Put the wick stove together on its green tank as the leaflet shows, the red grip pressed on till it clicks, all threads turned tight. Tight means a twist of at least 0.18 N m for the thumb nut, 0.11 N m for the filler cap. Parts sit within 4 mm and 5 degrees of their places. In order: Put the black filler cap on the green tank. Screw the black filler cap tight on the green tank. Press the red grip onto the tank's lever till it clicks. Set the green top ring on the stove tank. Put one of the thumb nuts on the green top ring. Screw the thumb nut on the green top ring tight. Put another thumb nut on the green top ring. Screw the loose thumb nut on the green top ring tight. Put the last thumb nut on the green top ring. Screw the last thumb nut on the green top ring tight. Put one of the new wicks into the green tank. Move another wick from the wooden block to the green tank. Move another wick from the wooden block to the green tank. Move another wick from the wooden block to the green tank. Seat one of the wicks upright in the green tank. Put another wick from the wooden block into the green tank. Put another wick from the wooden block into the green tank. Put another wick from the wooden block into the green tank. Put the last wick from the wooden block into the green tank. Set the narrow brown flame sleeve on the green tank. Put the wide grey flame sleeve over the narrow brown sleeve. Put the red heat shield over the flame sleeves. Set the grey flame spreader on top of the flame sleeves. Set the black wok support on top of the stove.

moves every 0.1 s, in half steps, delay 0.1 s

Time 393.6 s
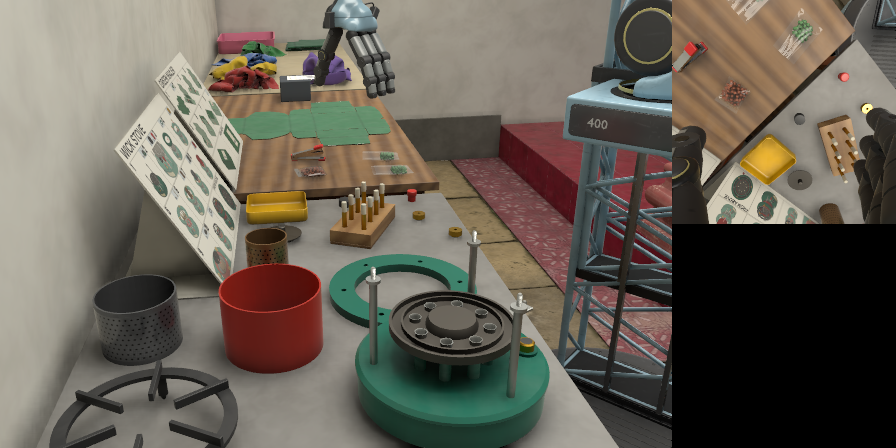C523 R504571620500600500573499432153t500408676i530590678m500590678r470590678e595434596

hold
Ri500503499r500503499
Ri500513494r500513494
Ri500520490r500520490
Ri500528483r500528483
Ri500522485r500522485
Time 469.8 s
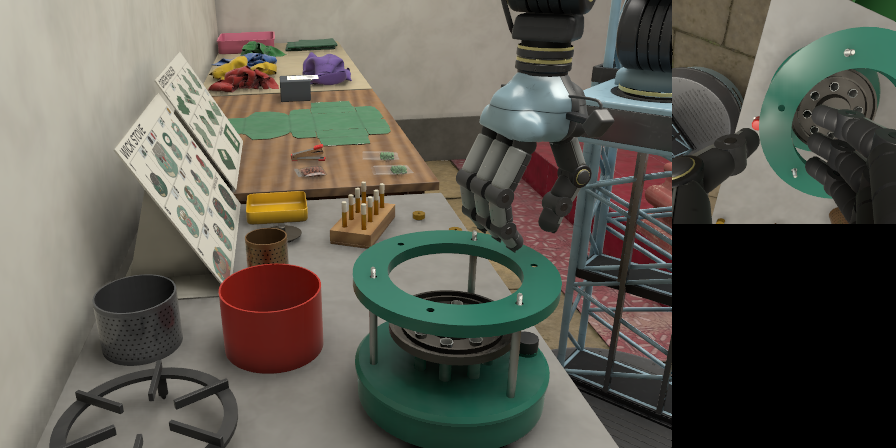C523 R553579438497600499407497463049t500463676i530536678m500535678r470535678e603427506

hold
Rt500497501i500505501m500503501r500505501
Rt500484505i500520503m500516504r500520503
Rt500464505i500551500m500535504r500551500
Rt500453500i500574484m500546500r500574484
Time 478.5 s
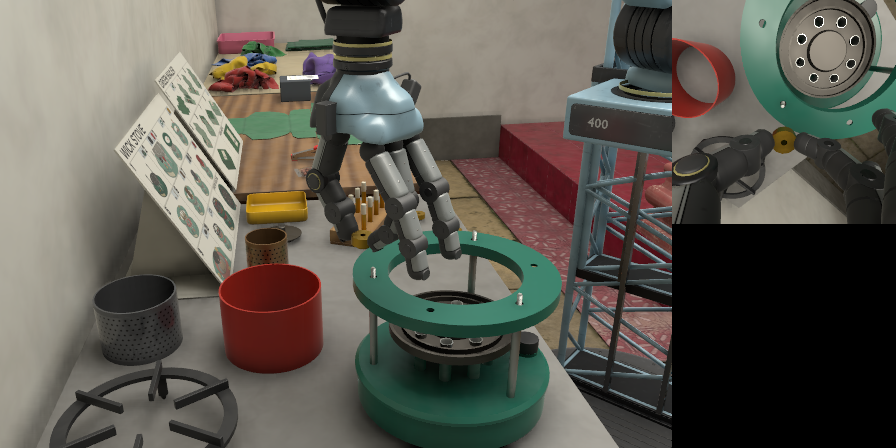C523 R505574424499600500577501437019t500478675i530595676m500520677r470595676e560451511

R511542518502488498500
R503544507500496498500
R500528500
hold
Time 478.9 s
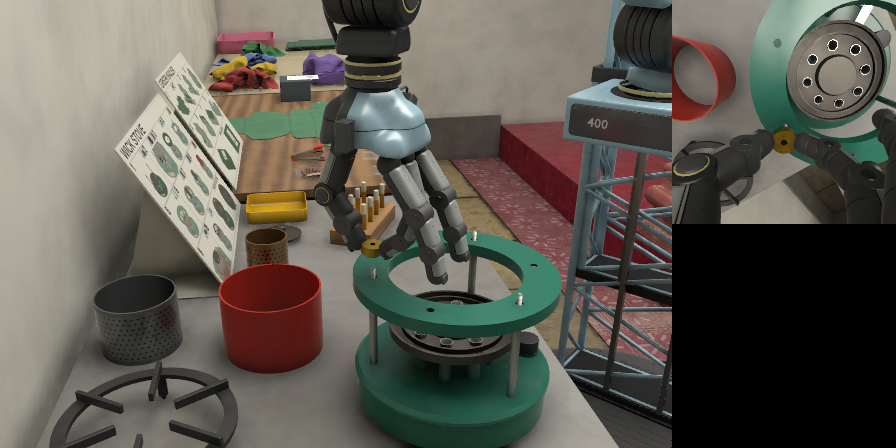C523 R507581428500600501584500446019t500478675i530595676m500520677r470595676e558452513

R500498502500500500500
hold
R500502500
R502504498
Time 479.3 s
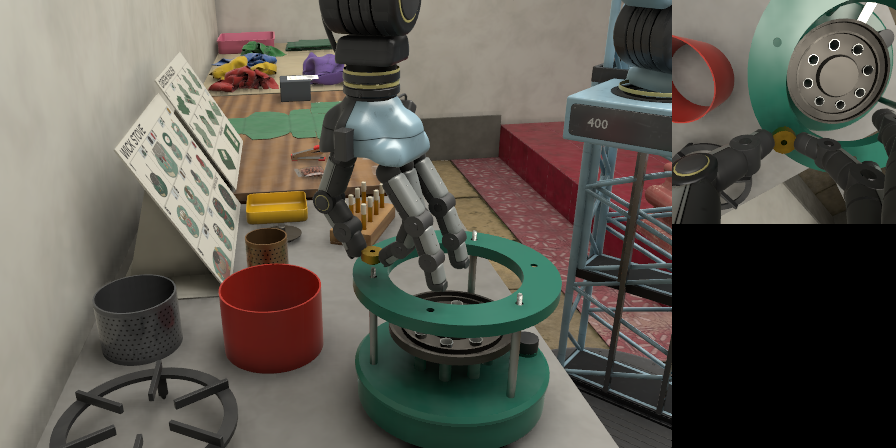C523 R507582428500600501584500446019t500478675i530595676m500520677r470595676e558452513

R502506498
R500510500498498500500
R500510500
R500510502
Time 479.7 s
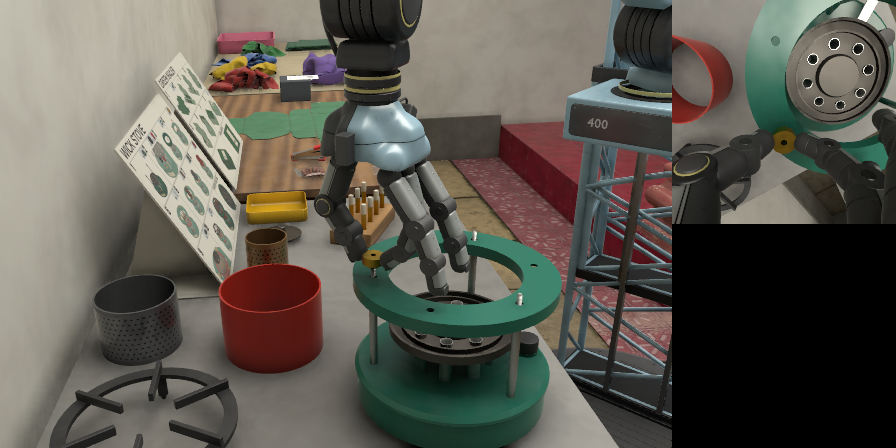C523 R507584428501600501584500446019t500478675i530595676m500520677r470595676e557453513

R500510500
R500510500
R500508500
R500500500
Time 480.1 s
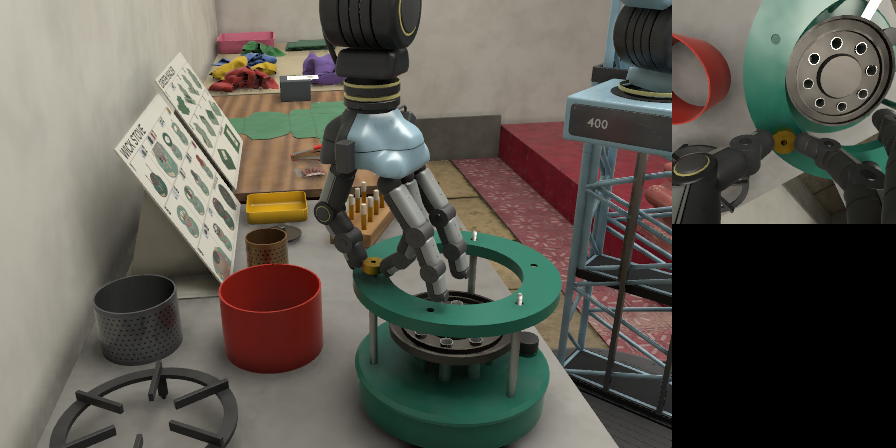C523 R507586428501600500585500447019t500478675i530595676m500520677r470595676e556454512

hold
hold
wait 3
R500498502500506500500
R500498502500530500500t500523490m500463481
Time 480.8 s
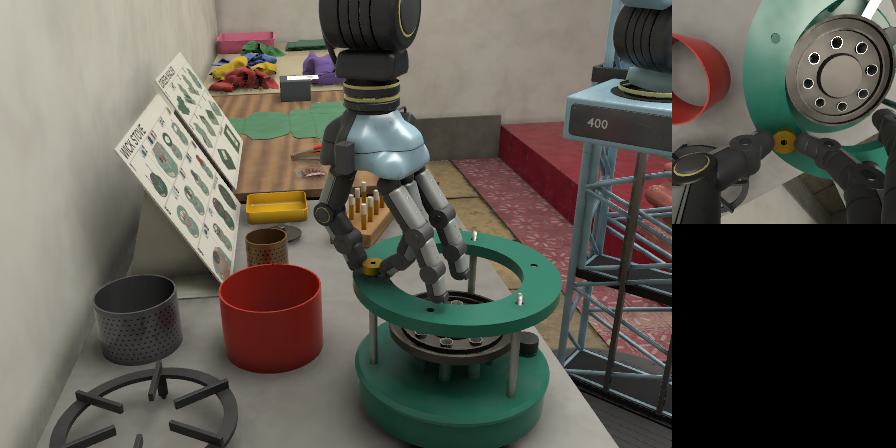C523 R507586428501600500584499446019t500478675i530595676m500520677r470595676e556454512

R500500502500560500500
R502500502500582500500
R502498500500594498500
R500498500500600498500
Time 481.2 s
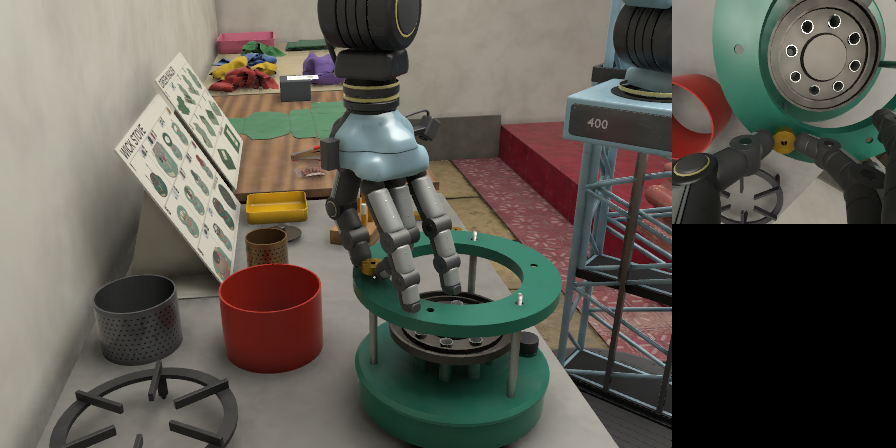C523 R507586428501600500553499415019t500478675i530595676m500520677r470595676e560452509

R500500502500602500500
R502500502500600500500
R502498502500598500500
R500498502500600498500
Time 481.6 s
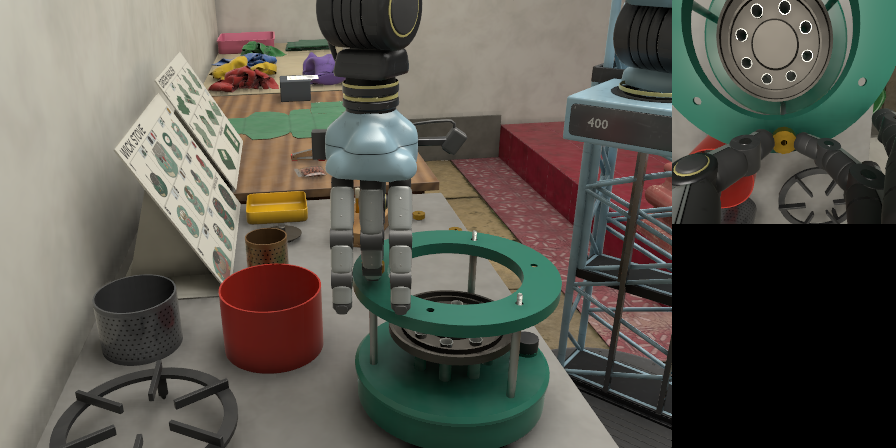C523 R507586428501600499484499401019t500478675i530595676m500520677r470595676e566449503

R500498502500600498500
R500500502500600500500
R502498502500598500500
R502498500500598500500
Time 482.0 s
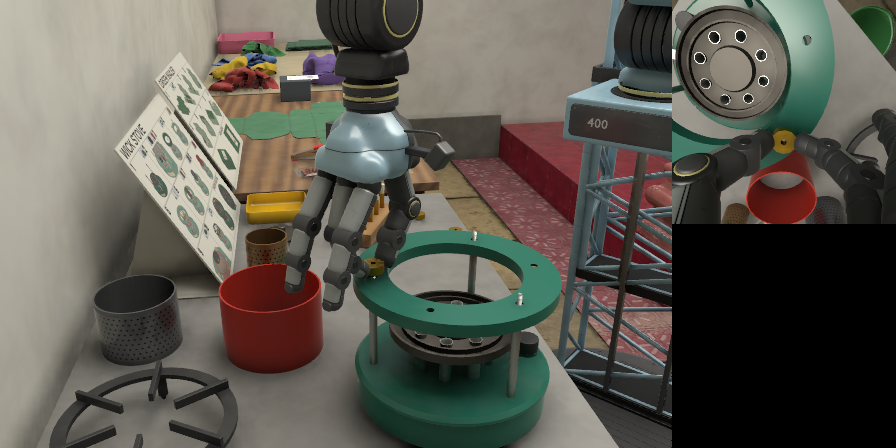C523 R507586428501600498423499436019t500478675i530595676m500520677r470595676e572448497

R500498500500600500500
R500498500500600500500
R500498502500598500500
R500498502498598500500e526500474
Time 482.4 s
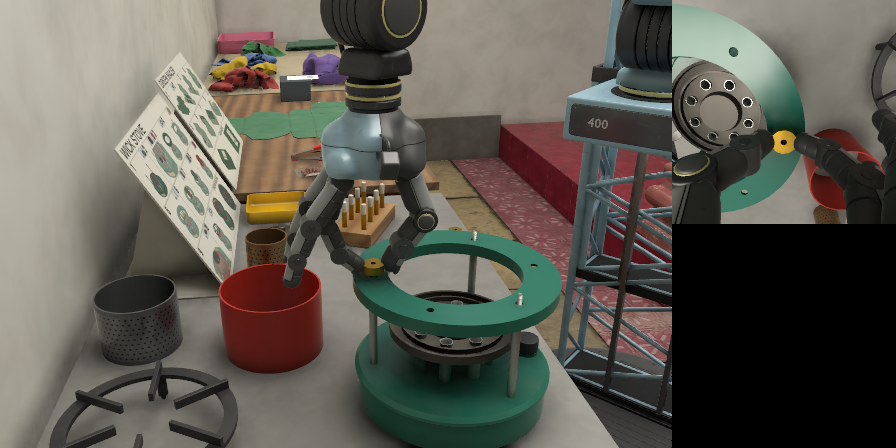C523 R507586428500600498400500502019t500478675i530595676m500519677r470595676e578447490

R500498502500600500500
R500498502500600500500
R500498500500600500500
R500498500500600500500m500465482
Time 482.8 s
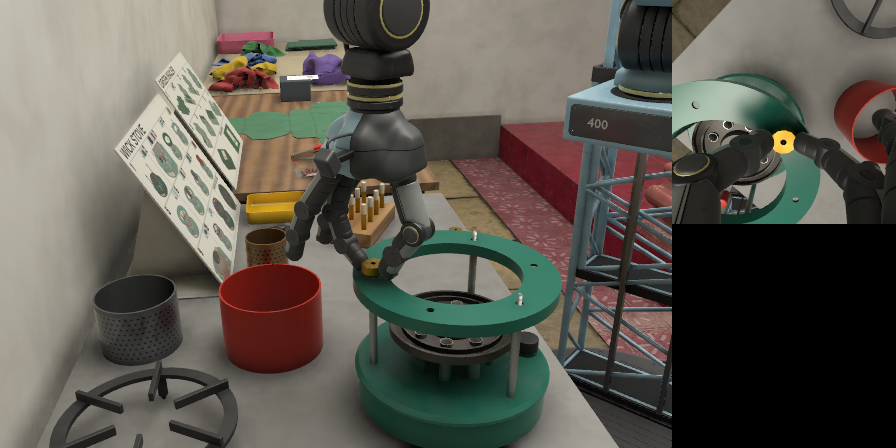C523 R507586428499600499426500567019t500478675i530595676m500519677r470595676e584447484

R500500500500598500500
R500500502500598500500
R500498502500600500500
R498500502500600500500
